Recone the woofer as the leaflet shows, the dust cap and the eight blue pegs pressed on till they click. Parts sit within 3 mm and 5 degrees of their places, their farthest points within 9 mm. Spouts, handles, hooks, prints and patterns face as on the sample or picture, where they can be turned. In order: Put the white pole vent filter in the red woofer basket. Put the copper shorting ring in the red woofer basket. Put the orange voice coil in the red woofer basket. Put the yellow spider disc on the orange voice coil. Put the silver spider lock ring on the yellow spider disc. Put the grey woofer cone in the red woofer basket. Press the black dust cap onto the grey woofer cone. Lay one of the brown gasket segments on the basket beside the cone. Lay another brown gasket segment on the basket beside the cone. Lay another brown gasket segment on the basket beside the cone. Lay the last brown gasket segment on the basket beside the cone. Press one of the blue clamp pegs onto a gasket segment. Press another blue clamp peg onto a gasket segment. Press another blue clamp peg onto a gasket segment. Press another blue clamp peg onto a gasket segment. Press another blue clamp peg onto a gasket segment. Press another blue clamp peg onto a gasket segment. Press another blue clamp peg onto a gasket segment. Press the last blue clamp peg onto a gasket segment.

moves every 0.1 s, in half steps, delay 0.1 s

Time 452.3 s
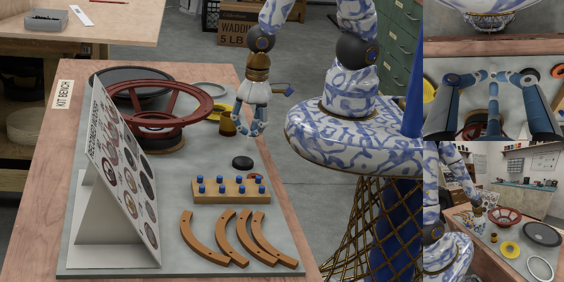C526 R539683651499600500458500409025t500476645i516510645m484510645e577548653

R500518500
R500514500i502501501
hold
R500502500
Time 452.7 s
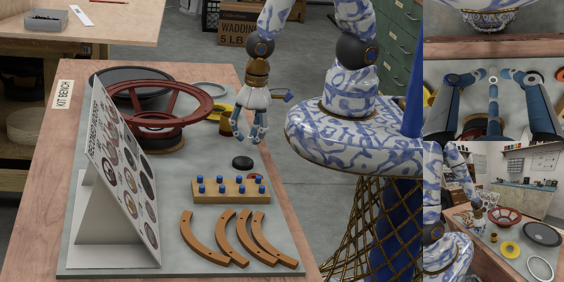C526 R539686651499600500458500409031t500476647i520512646m480512647e574549652

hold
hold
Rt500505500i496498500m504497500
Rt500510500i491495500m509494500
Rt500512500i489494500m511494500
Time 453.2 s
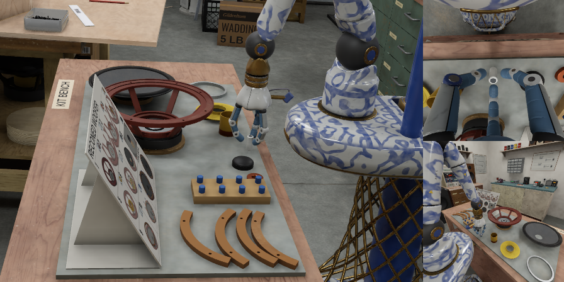C526 R539686650499600500458500409030t500477647i520512647m480512647e574549652

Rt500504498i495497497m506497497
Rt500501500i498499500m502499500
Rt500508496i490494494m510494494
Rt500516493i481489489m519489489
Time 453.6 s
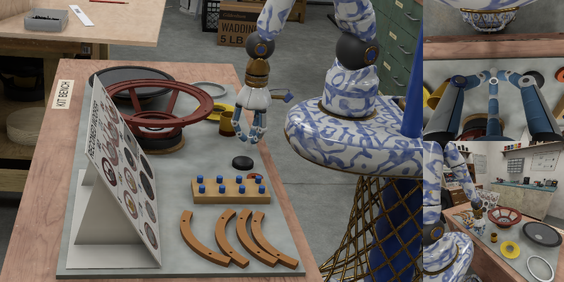C526 R539686650499600500458500409014t500485646i514508646m487507646e574549652

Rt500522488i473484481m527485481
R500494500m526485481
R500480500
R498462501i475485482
